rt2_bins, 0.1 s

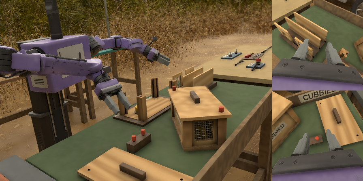R 548 -243 176, 71 -25 -66, -33 -94 0, 49. L 512 387 218, 81 29 -52, 29 -95 -7, 51. Base. Camera 1011 -995 528, -44 84 -31, 89 44 -8

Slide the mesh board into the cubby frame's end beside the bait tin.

0 133 110 127 128 129 131 121 130 132 125 125 129 142 125 128 128 128
